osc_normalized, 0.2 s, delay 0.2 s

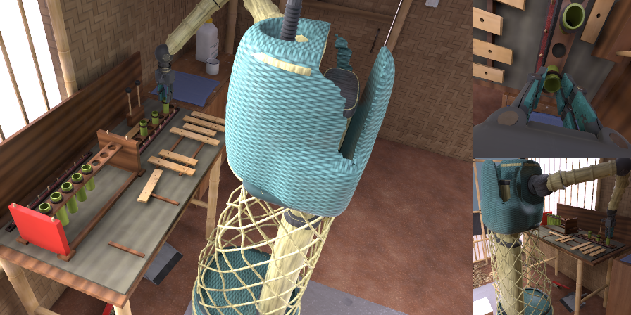R 647 -449 117, 0 -1 -100, 100 -4 0, 29. Base. Camera -58 1007 1084, 16 -75 -64, -95 -28 10

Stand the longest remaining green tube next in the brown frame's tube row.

[0.000, 0.003, 0.153, 0.000, 0.000, 0.000, 0.59, 0.000, 0.000, 0.000]
